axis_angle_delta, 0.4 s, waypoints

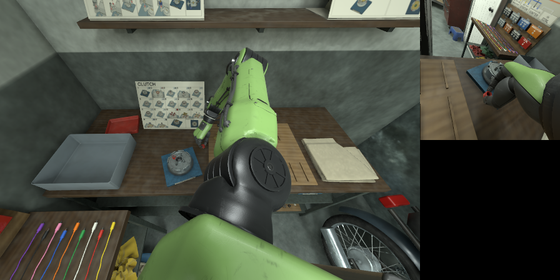R 299 -467 93, -4 9 -100, 37 93 7, 4, tips 15 33 124, 16 61 125, 7 44 67, -10 42 59. Base. Head -66 52. Camera 81 -69 717, 25 -56 -79, -91 -41 0

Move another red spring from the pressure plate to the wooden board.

position: -9.0 -10.7 -2.8; rotation: -0.15 -0.01 -0.99 22.5; gripper: 0.0; thumb: 0.1 0.6 -0.2; index: 0.1 -0.6 -0.2; middle: 0.0 0.0 0.0; ring: 0.0 0.0 0.0
base: 0.0 0.0 0.0
